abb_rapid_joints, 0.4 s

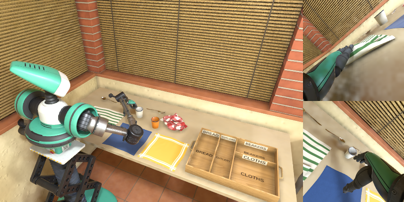R joints 47 54 -43 119 40 -82 49, 504 -200 966, 1 1 -100, 100 -1 1, 96, tips 15 -10 123, 21 104 125, 4 104 126, -13 105 122, -28 103 103. L joints 0 36 -55 117 -53 -60 84, 394 83 783, 53 0 -85, -85 -1 -53, 30, tips 56 -104 74, 27 -145 95, 4 -153 102, -18 -145 98, -40 -124 84. Torso joints 283. Base. Camera -626 -960 1915, 76 37 -54, 44 -90 -1
T_ROB_R: MoveAbsJ [46.5,53.7,-42.8,119.2,40.0,-81.9,49.5], vmax, fine, tool0;
T_ROB_R: g_MoveTo 96.0;
T_ROB_R: Set_thumb [15.4,-10.2,123.4];
T_ROB_R: Set_index [21.4,104.2,124.8];
T_ROB_R: Set_middle [3.6,104.0,125.6];
T_ROB_R: Set_ring [-12.9,105.0,121.6];
T_ROB_R: Set_little [-27.9,103.4,102.8];
T_ROB_L: MoveAbsJ [0.5,35.7,-55.1,117.4,-52.6,-60.4,83.8], vmax, fine, tool0;
T_ROB_L: g_MoveTo 30.0;
T_ROB_L: Set_thumb [55.5,-104.2,74.0];
T_ROB_L: Set_index [26.8,-145.4,94.8];
T_ROB_L: Set_middle [4.5,-153.1,101.9];
T_ROB_L: Set_ring [-17.7,-144.7,97.6];
T_ROB_L: Set_little [-40.1,-123.7,84.4];
Set_torso [283.1];
Set_base [0.0,0.0,0.0];

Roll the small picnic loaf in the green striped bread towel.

T_ROB_R: g_MoveTo 95.7;
T_ROB_R: Set_thumb [15.0,-9.7,123.9];
T_ROB_R: Set_index [21.4,104.3,125.1];
T_ROB_R: Set_middle [3.7,104.0,125.6];
T_ROB_R: Set_ring [-12.8,104.5,121.5];
T_ROB_R: Set_little [-27.8,103.4,102.9];
T_ROB_L: MoveAbsJ [2.4,34.8,-54.0,115.8,-49.7,-59.2,82.3], vmax, fine, tool0;
T_ROB_L: g_MoveTo 31.1;
T_ROB_L: Set_thumb [55.7,-104.7,74.3];
T_ROB_L: Set_index [27.3,-146.7,92.3];
T_ROB_L: Set_middle [4.0,-153.0,102.4];
T_ROB_L: Set_little [-40.0,-124.7,80.3];
Set_base [0.1,0.0,0.0];
